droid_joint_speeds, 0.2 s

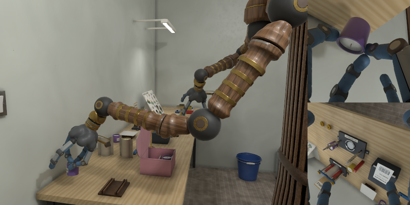R joints 92 82 -125 135 30 -94 -1, 423 -560 238, 17 -55 -82, 61 71 -35, 195, tips 0 -110 179, 110 0 179, 0 109 179, -110 0 179. L joints 16 29 -31 74 -4 -71 8, 886 242 123, 54 18 -83, -84 19 -51, 0, tips 0 25 178, 62 2 180, 0 13 156, -84 0 179. Torso joints 523. Base. Camera 316 1092 514, 23 -96 -14, -97 -23 0

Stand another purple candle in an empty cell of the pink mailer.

[0.00, 0.00, 0.00, 0.00, 0.00, 0.00, 0.00, 0.00, 0.000, 0.000, 0.000, 0.000, 0.000, 0.000, 0.000, 0.000, 0.000, 0.000, 0.000, 0.000, 0.13, -0.37, 0.01, 0.88, -0.13, -0.57, -0.07, 1.00, 0.000, 0.000, 0.000, 0.000, 0.000, 0.000, 0.000, 0.000, 0.000, 0.000, 0.000, 0.000, 0.000, 0.000, 0.000, 0.00]
